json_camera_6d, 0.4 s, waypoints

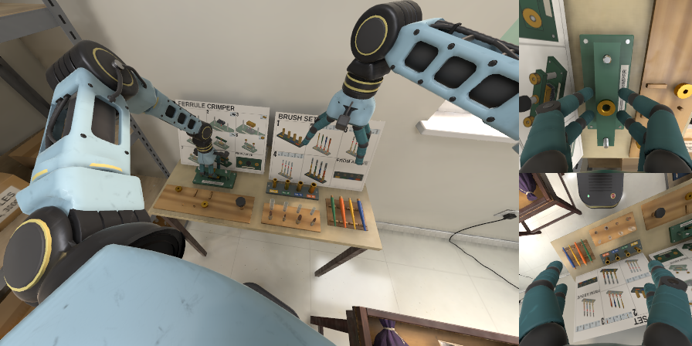R 183 -69 427, 0 62 78, -86 -40 32, 112, tips 19 -66 131, 19 66 131, -19 66 131, -19 -66 131. L -208 -11 769, 0 62 78, -16 77 -61, 33, tips 19 25 131, 19 -24 131, -19 -24 131, -19 24 131. Base. Camera 660, 0 -62 -78
{"right": {"position": [0.183, -0.069, 0.427], "rotation": [-0.510, 0.672, -0.537, -0.860, -0.398, 0.319], "gripper": 0.112, "thumb": [0.019, -0.066, 0.131], "index": [0.019, 0.066, 0.131], "middle": [-0.019, 0.066, 0.131], "ring": [-0.019, -0.066, 0.131]}, "left": {"position": [-0.208, -0.011, 0.769], "rotation": [0.987, 0.126, -0.100, -0.161, 0.773, -0.614], "gripper": 0.033, "thumb": [0.019, 0.025, 0.131], "index": [0.019, -0.024, 0.131], "middle": [-0.019, -0.024, 0.131], "ring": [-0.019, 0.024, 0.131]}, "base": [0.000, 0.000, 0.000]}

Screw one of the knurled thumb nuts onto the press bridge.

{"right": {"position": [0.184, -0.068, 0.427], "rotation": [-0.510, 0.673, -0.536, -0.860, -0.399, 0.318], "gripper": 0.112, "thumb": [0.019, -0.066, 0.131], "index": [0.019, 0.066, 0.131], "middle": [-0.019, 0.066, 0.131], "ring": [-0.019, -0.066, 0.131]}, "left": {"position": [-0.209, -0.016, 0.760], "rotation": [0.985, 0.133, -0.107, -0.170, 0.769, -0.617], "gripper": 0.037, "thumb": [0.019, 0.027, 0.131], "index": [0.019, -0.027, 0.131], "middle": [-0.019, -0.028, 0.131], "ring": [-0.019, 0.027, 0.131]}, "base": [0.000, 0.000, 0.000]}
